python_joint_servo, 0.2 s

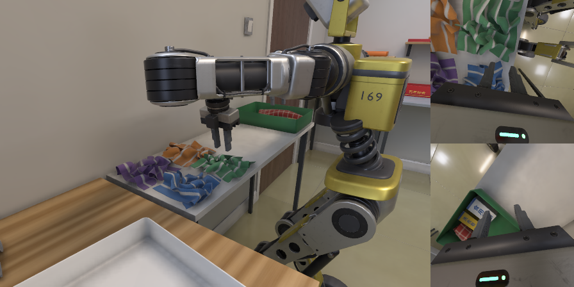R joints 97 78 -97 106 -82 94 -120, 369 -377 151, -13 7 -99, 53 85 -1, 51. L joints 93 68 -101 139 -91 74 -21, 291 186 120, -1 -19 -98, -100 3 0, 31. Torso joints 338. Base. Camera -150 805 413, 57 -75 -35, -79 -61 1
right.servo_j([1.690, 1.358, -1.688, 1.846, -1.424, 1.642, -2.096])
right.gripper.move(0.051)
left.servo_j([1.630, 1.181, -1.759, 2.421, -1.582, 1.286, -0.371])
left.gripper.move(0.031)
torso.move(0.338)
base.move(0.000, 0.000, 0.000)

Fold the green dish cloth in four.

right.servo_j([1.695, 1.348, -1.695, 1.944, -1.404, 1.600, -1.841])
right.gripper.move(0.049)
left.servo_j([1.623, 1.192, -1.761, 2.419, -1.584, 1.276, -0.395])
